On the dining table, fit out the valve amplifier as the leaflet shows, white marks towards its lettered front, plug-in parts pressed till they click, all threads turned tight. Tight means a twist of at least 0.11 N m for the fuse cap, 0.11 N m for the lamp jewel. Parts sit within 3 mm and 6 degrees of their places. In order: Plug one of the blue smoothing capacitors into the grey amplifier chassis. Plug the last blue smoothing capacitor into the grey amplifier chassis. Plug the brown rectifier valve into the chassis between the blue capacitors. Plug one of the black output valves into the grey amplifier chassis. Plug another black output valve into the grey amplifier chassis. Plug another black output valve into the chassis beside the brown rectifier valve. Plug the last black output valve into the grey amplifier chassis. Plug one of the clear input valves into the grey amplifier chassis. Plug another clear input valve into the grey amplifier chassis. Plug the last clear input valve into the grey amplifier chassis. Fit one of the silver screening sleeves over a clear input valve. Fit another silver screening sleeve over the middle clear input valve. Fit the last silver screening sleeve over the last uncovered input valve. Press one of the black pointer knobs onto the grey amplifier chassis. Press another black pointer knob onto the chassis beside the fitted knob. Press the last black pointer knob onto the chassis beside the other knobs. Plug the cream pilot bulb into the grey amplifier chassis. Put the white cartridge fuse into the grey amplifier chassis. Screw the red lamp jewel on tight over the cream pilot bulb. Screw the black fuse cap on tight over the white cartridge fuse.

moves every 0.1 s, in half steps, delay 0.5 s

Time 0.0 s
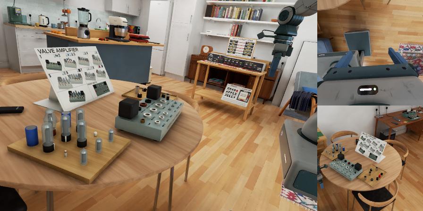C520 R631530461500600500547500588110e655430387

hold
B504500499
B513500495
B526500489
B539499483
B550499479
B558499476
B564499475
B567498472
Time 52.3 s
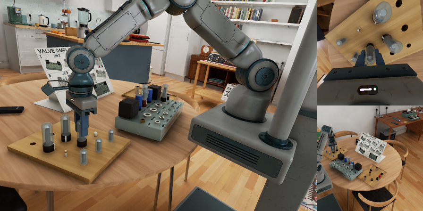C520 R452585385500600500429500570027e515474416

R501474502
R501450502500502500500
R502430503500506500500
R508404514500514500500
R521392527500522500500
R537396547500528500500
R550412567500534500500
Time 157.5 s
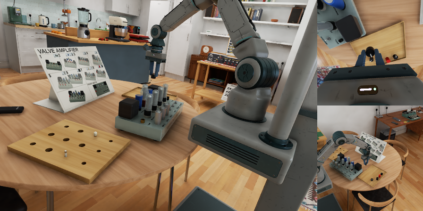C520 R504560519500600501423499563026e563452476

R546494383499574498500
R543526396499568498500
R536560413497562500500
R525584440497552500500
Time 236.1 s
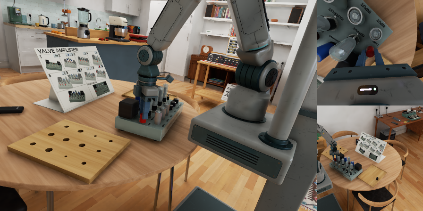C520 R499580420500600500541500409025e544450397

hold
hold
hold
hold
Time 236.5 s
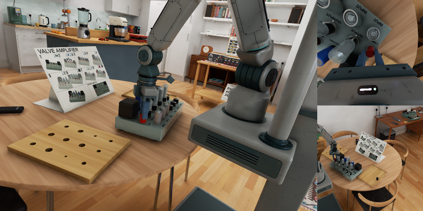C520 R499580420500600500533500406025e544450396

hold
R500488500
R501472502
R500448503498494501500
R501426507498486501500
R502400519500476500500
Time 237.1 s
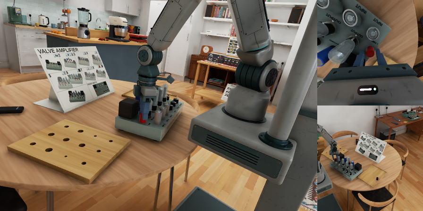C520 R499580420500600500532500405035e544450396

R504388535502466499506
R505396565500460500500
R508418592499456498500
R513452617499452498500
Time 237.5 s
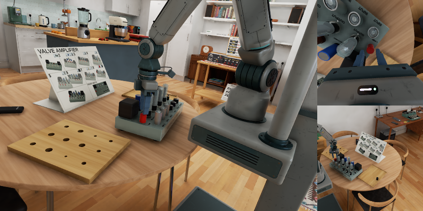C520 R499573420500600500535500406035e548447397

R513484627502448499500
R514508631502444499500
R513518634500442500500
R513520634500438500500
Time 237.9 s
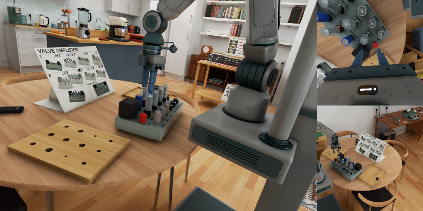C520 R500552430499600500556500417041e563438406

R515520633500436500500
R514520631500436500500
R515520633500436500500
R515520633501436502500e458532573
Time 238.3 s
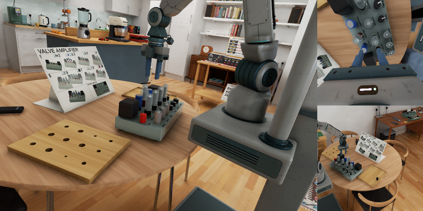C520 R503549459500600500586500449041e560437420

R514520631501436502500e465534578
R514520631501436502500
R513520634500436500500
R515520633500438500500
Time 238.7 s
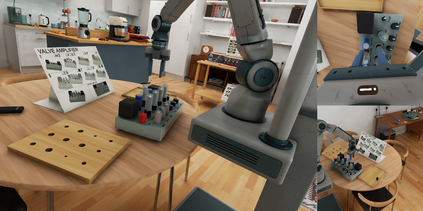C520 R506554487500600499600500492041e551442433

R514522631501440502500
R514524631501444502500
R514528631501448502500
R512544623501452502500
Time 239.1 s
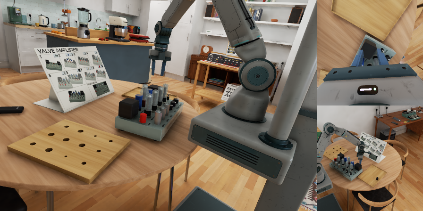C520 R508557511500600499595500531041e545448446

R512564613501454502500
R509582589501460502500
R506592563500468500500
R503586536503478500500
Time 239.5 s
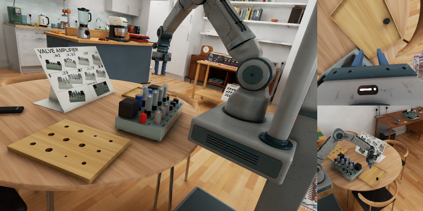C520 R511563542500600499571500570041e544462472

R501574517503484500500
R499550506
R498532501e490520503
R497514500
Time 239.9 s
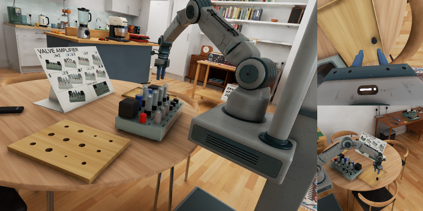C520 R513576560500600499551501586041e544475486

hold
hold
hold
hold
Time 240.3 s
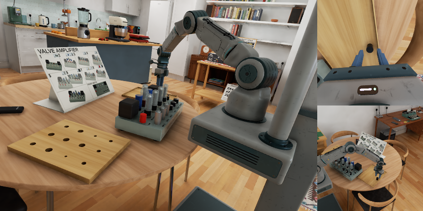C520 R514589563500600499542500591041e544486493

R502512499
R503522498
R502528496
R499522498
R499514498
R500506500
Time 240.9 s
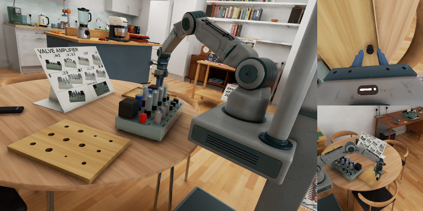C520 R513590563500600500542500591041e543487493

hold
R500500500500500500460
hold
hold
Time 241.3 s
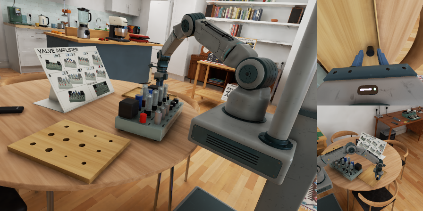C520 R514595563500600500542500591041e542490494

hold
hold
hold
R500490500
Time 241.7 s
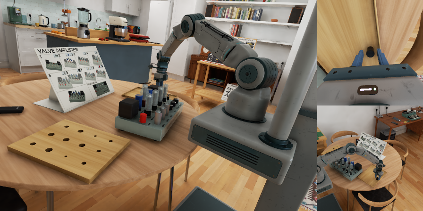C520 R514596563500600500542500591039e542490494

R502476499
R502454493500492500500
R504438482500478500500
R508428458500450500500
R513430432500424500500
R516442419500406500500
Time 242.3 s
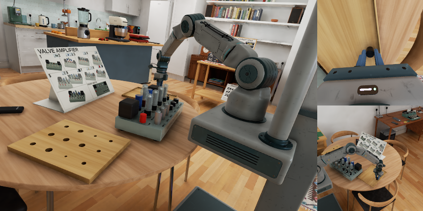C520 R514595563500600500542500591023e542490494

R514454421497402500500
R515466425497400500500
R516470426500400500500
R513472426500400500500e539448465
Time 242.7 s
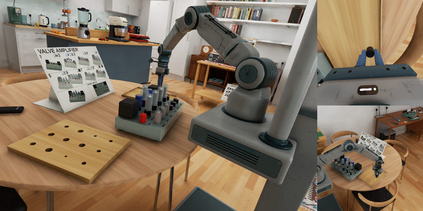C520 R515584559500600500526500597023e545479490

R513472426500400500500e537452466
R513474426497400500500e541456468
R516474426498400501500
R515474422500400500500
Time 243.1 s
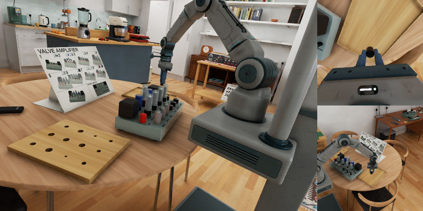C520 R518573541500600500451500587023e556460480

R516476416500402500500
R517486411500406500500
R518498410497416500500
R513516426497436500500
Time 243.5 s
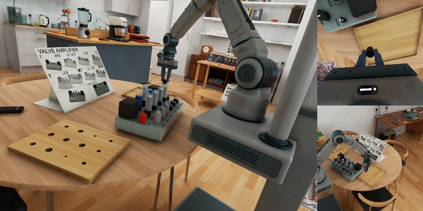C520 R521568527500600500409500541023e562452475

R509530450500460500500
R505532474500482500500
R501524489
R500512497
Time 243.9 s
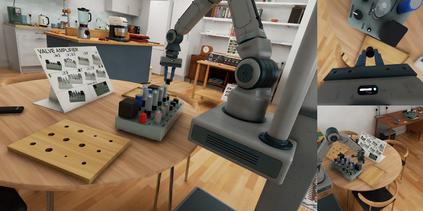C520 R524564508500600501406500465023e572443465

hold
R500500500
hold
hold
